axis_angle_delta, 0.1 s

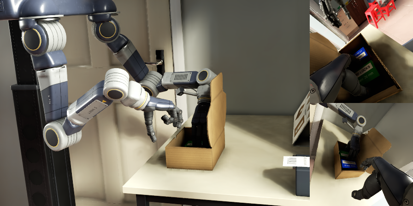R 421 -142 147, 14 22 -97, 55 79 26, 76, tips 15 1 124, 24 93 125, 6 92 125, -10 40 67, -22 39 60. L 472 78 38, 0 -1 -100, -1 100 -1, 76, tips 15 -1 124, 21 -93 126, 4 -92 126, -12 -93 122, -27 -92 108. Base. Camera 817 -1288 498, -34 92 -21, 94 33 -7

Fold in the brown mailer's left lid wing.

right position: 0.0 0.0 0.0; gripper: 7.7; thumb: 0.0 0.0 0.0; index: 0.0 0.0 0.0; middle: 0.0 0.0 0.0; ring: 0.0 0.0 0.0; little: 0.0 0.0 0.0
left position: 0.0 0.0 0.0; gripper: 7.8; thumb: 0.0 0.1 0.0; index: 0.0 -0.1 0.0; middle: 0.0 -0.1 0.0; ring: 0.0 -0.1 0.0; little: 0.0 -0.3 -0.1
base: 0.0 0.0 0.0
